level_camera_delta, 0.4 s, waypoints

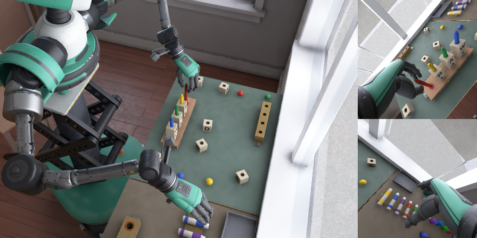R 37 964 458, 0 100 0, 95 0 -30, 96, tips 15 -12 123, 21 106 124, 4 106 125, -13 107 122, -28 104 102. L 39 1033 1004, -1 100 0, -80 -1 61, 22, tips 15 -28 124, 24 -65 125, 6 -66 126, -10 -40 66, -21 -40 59. Base. Camera 1157, 1 78 63, 100 -1 0

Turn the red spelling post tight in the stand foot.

R500501500t500500500 L503500501501395499490t500495500i500505500m500506500r500499499l500500499 B500500500
